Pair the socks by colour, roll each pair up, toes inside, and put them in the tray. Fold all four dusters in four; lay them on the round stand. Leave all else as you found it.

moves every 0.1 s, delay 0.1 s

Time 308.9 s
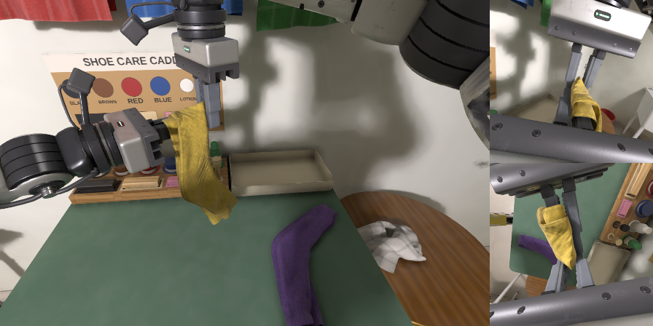C536 R484545343500600500442500582013e546504308 L481542342582500557557498418004e380541265 E492536

hold
R499500499500500501497
hold
R499500499500500500497
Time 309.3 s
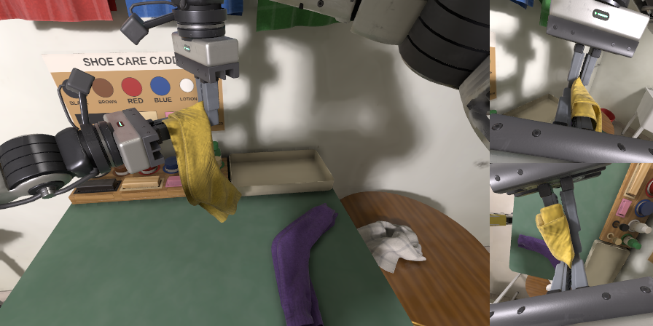C536 R484544343500600500443500582004e546504308 L480542342582500557557498418004e380541265 E492536

hold
hold
R500500498
hold
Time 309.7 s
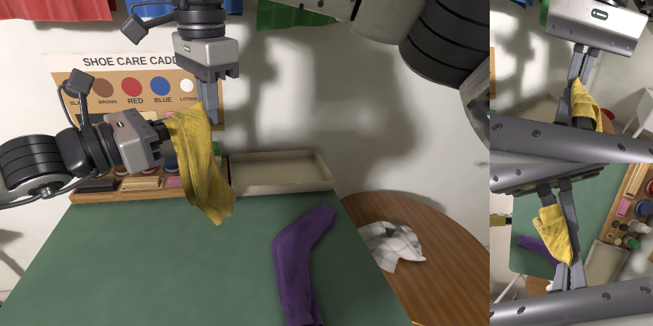C536 R484544343500600501443499582002e546504308 L481542342582500557557498418004e380541265 E492536

R499500498499499500505
hold
hold
hold
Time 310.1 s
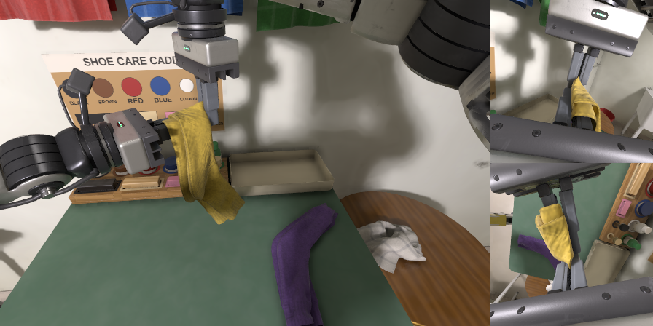C536 R484544343500600500442500582002e546504308 L481542342582500557557498418004e380541265 E492536

hold
hold
hold
hold
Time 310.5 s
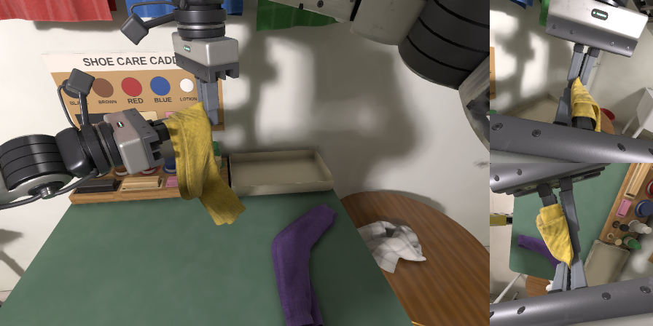C536 R484545343500600500442500582002e546504308 L481542342582500557557498418004e380541265 E492536

hold
hold
hold
hold
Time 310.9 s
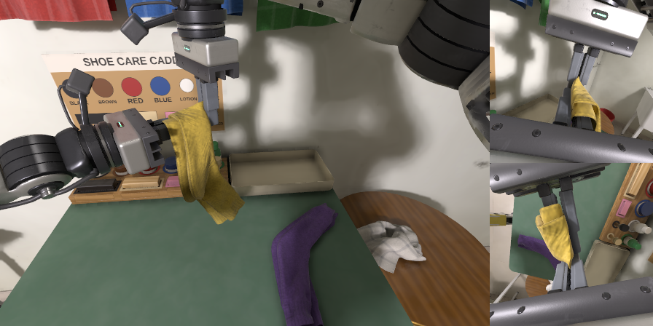C536 R484545343500600500442500582002e546504308 L481542342582500557557498418004e380541265 E492536

hold
hold
hold
hold
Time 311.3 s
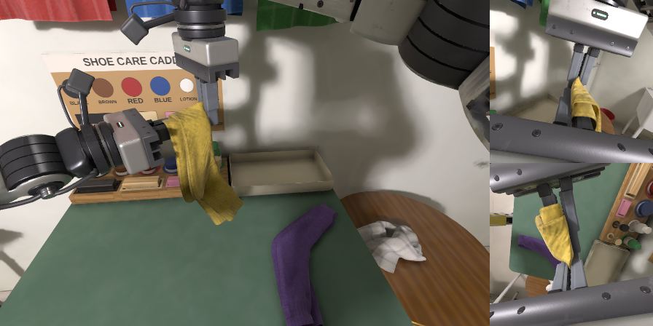C536 R484545343500600500442500582002e546504308 L481542342582500557557498418004e380541265 E492536

hold
hold
hold
R501500499500500500540
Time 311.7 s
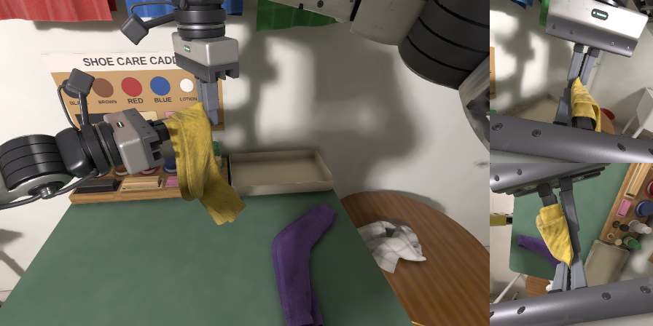C536 R484545343500600500442500582002e546504308 L481542342582500557557498418004e380541265 E492536

R502500499500500500540
R502500500500500500536
hold
hold
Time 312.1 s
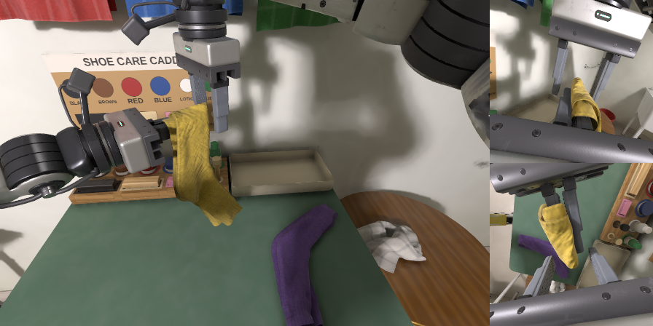C536 R485545343500600500442500582056e546504308 L481542342582500557557498418004e380541265 E492536

hold
hold
hold
R502500501498500503500 L500500500502500502500
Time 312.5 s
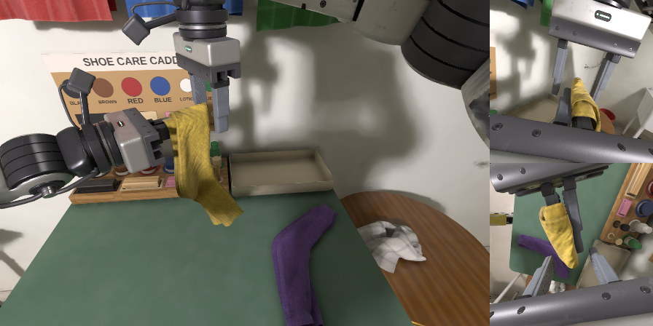C536 R485545343500600500442500582056e546504308 L481542342582500557557498418004e380541265 E492536

R505500503496500505500 L500500500504500503500
R508500504495500507500 L500500500507500505500
R509501504494500509500 L500500500509500506500
R509501505492500511500 L500500500510500507500
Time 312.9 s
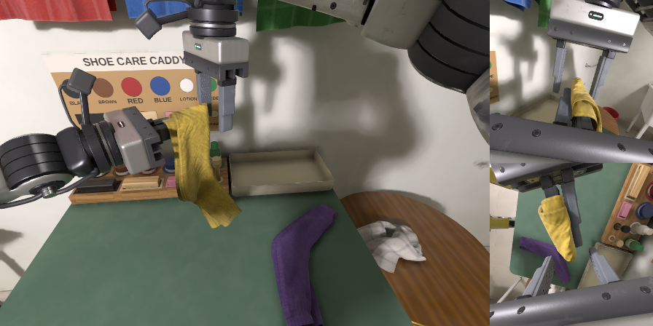C536 R487545344493600495442500582056e550506309 L481542342582500557557505418004e380541265 E492536

R509501505492500511500 L500500500510500507500
R508501504492500511500 L500500500510500508500
R507501502492500511500 L500500500511500508500
R505501501492500511500 L500500500511500507500
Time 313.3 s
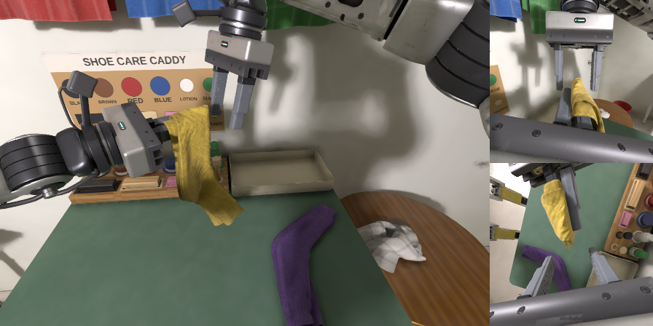C536 R491545346475595483442500582056e559512311 L481542342582500557555526421004e380541265 E492536

R503501501492500511500 L500500500510500507500
R500501500492500511500 L500500500510500508500
R499502499492500511500 L500500500511500508500
R498501498492500511500 L500499500511500507500
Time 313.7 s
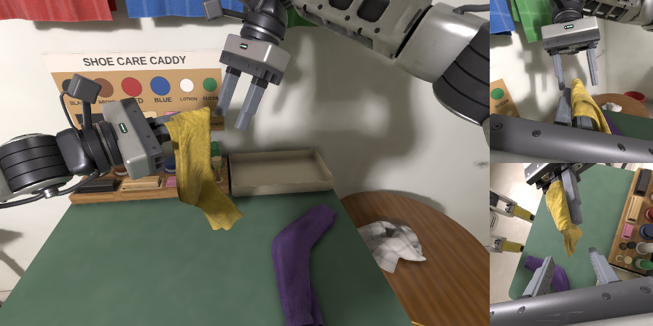C536 R492545346462588473442500582056e562517312 L481542342582500557552542425004e380541265 E492536

R498501497492500511500 L500500500510500507500
R498502497492500511500 L500500500510500507500
R497502496492500511500 L500500500510500507500
R496502495492500511500 L500500500510500508500
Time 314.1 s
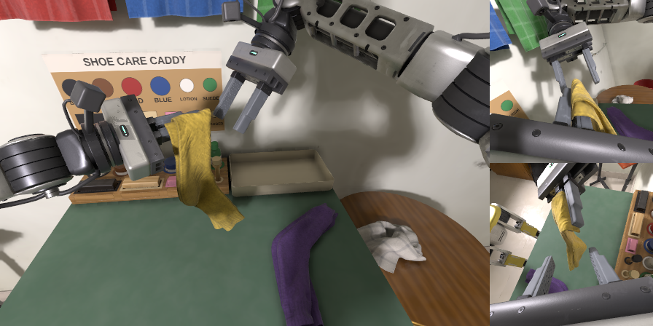C536 R491546345448577463442500582056e565523313 L481542342582500557547558434004e380541265 E492536

R496502494492500511500 L500500500511500508500
R496502495492500511500 L500500500511500507500
R495502495492500510500e505513499 L500500500509500506500
R495502495494500508500e506509498 L500500500507500505500
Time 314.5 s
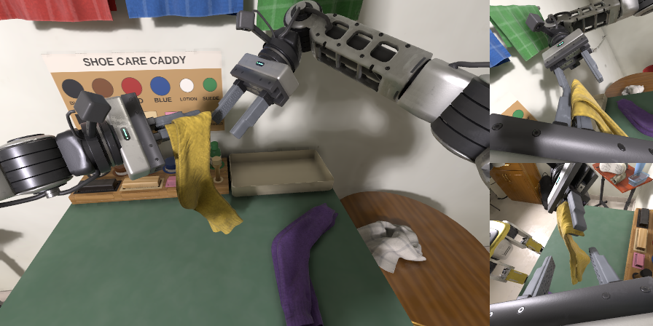C536 R489547343436562455442500582056e568530313 L481542342582500557539573444004e380541265 E492536

R496501496496500506500 L500500500505500504500
R498501498498500503500 L500500500503500502500
hold
hold
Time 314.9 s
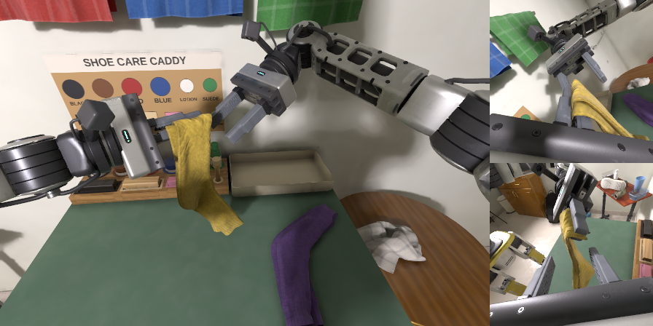C536 R488548341430553451442500582056e569533312 L480542342582500557535580450004e380541265 E492536

hold
R500500500
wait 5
R498501498
R495503496
R493505495
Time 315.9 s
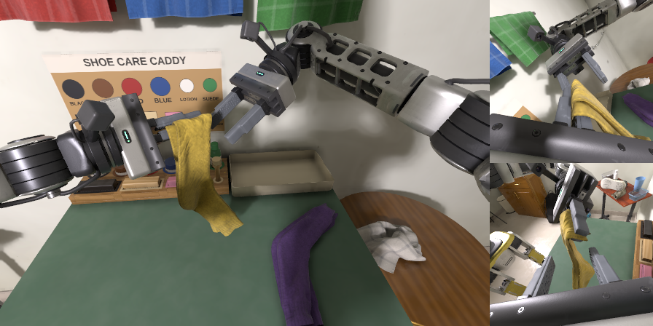C536 R486548340430553451443500582056e570534312 L481542342582500557535579450004e380541265 E492536

R491507494
R490508493
R489508493
R489507493
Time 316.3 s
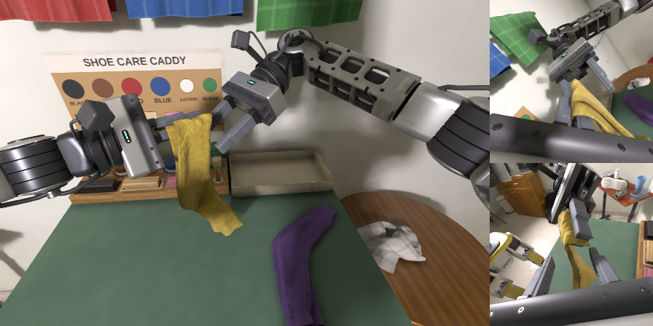C536 R483551338431553451442500582056e569535313 L481542342582500557535579450004e380541265 E492536

R489507492
R490507492
R491507493
R492506495
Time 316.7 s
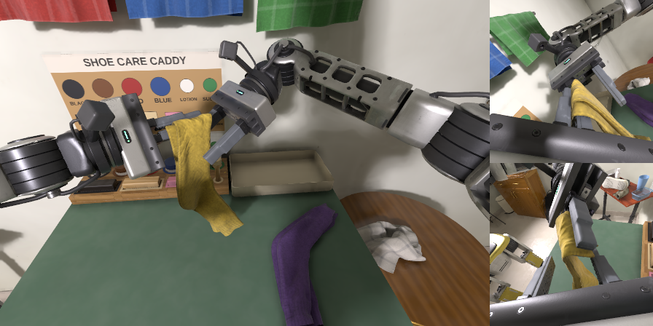C536 R478554335430553451443500582056e568537313 L481542342582500557535579450004e380541265 E492536

R494504496
hold
hold
hold
R500500500500500500494
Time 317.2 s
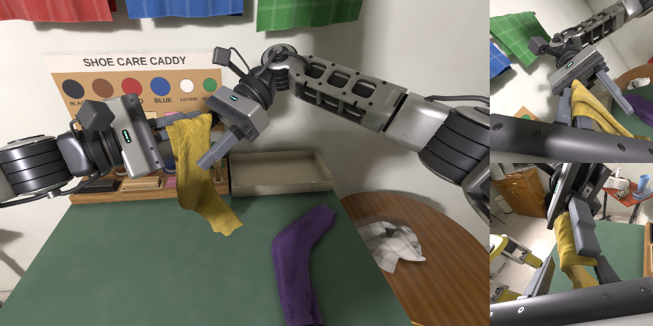C536 R476556333430553451443500582056e568538313 L481542342582500557535579450004e380541265 E492536

hold
R500500500500500500494
hold
R500500500500500500494
